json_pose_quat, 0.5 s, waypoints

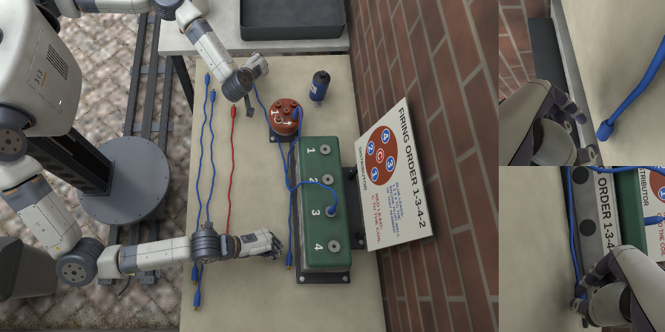R 704 -425 19, 54 -40 -74, 76 60 23, 0, tips 15 41 124, 16 59 125, 7 44 75, -10 40 66, -22 39 59. L 634 209 36, -32 69 -64, -91 -43 0, 17, tips 15 -24 124, 15 -69 126, 6 -43 74, -10 -40 66, -22 -39 59. Base. Camera 666 -543 1031, -3 36 -93, 100 0 -3
{"right": {"position": [0.704, -0.425, 0.019], "rotation": [0.356, 0.442, 0.822, -0.050], "gripper": 0.000, "thumb": [0.015, 0.041, 0.124], "index": [0.016, 0.059, 0.125], "middle": [0.007, 0.044, 0.075], "ring": [-0.010, 0.040, 0.066], "little": [-0.022, 0.039, 0.059]}, "left": {"position": [0.634, 0.209, 0.036], "rotation": [0.227, -0.765, 0.486, 0.356], "gripper": 0.017, "thumb": [0.015, -0.024, 0.124], "index": [0.015, -0.069, 0.126], "middle": [0.006, -0.043, 0.074], "ring": [-0.010, -0.040, 0.066], "little": [-0.022, -0.039, 0.059]}, "base": [0.000, 0.000, 0.000]}

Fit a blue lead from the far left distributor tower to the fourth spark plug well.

{"right": {"position": [0.722, -0.433, 0.040], "rotation": [0.329, 0.514, 0.783, -0.118], "gripper": 0.017, "thumb": [0.015, 0.025, 0.125], "index": [0.015, 0.069, 0.125], "little": [-0.021, 0.039, 0.059]}, "left": {"thumb": [0.015, -0.025, 0.124], "index": [0.015, -0.069, 0.125], "middle": [0.006, -0.044, 0.075], "little": [-0.021, -0.039, 0.059]}}
